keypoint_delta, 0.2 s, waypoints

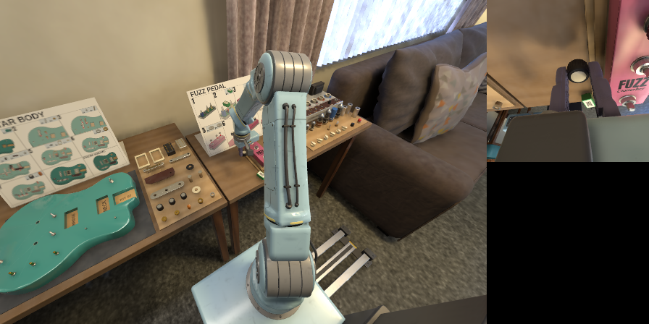R -6 592 606, 0 100 -1, 84 1 54, 24. Camera 1447, 0 73 68, 100 0 0

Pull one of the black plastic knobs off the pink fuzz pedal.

R483530490507500505493500496
